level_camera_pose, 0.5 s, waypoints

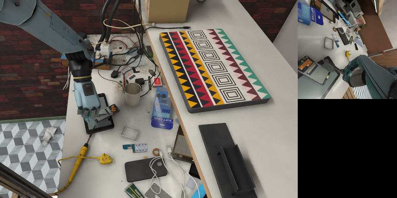R -175 685 490, -24 96 -14, 55 2 -83, 0, tips 15 40 124, 23 54 125, 7 52 125, -10 43 56, -22 42 51. Camera 1521, 5 76 65, 100 -6 0
R456671373476596486555502417000t500500500i500500500m500500500r500500500l500500500

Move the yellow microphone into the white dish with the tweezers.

R478668355479592466587502452000t502516494i498492497m499492496l501499500
